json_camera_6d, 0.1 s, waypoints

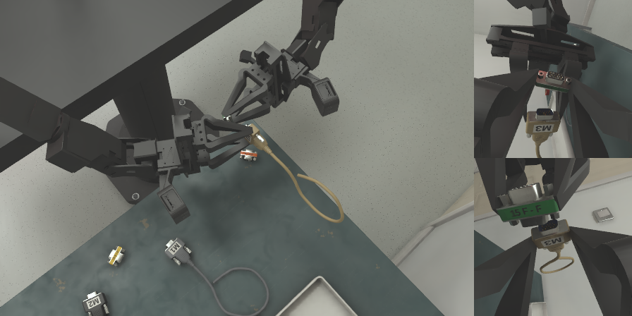R 13 -31 630, 99 -15 7, 0 -38 -93, 33. L -8 -67 646, -70 70 -13, 13 31 94, 30. Camera 1501, 4 -39 -92
{"right": {"position": [0.013, -0.031, 0.630], "rotation": [-0.162, -0.914, 0.373, 0.005, -0.378, -0.926], "gripper": 0.033}, "left": {"position": [-0.008, -0.067, 0.646], "rotation": [-0.703, -0.640, 0.310, 0.131, 0.311, 0.941], "gripper": 0.030}}

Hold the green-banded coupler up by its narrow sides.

{"right": {"position": [0.013, -0.031, 0.630], "rotation": [-0.162, -0.914, 0.373, 0.005, -0.378, -0.926], "gripper": 0.029}, "left": {"position": [-0.001, -0.073, 0.642], "rotation": [-0.913, -0.385, 0.138, -0.018, 0.376, 0.926], "gripper": 0.026}}
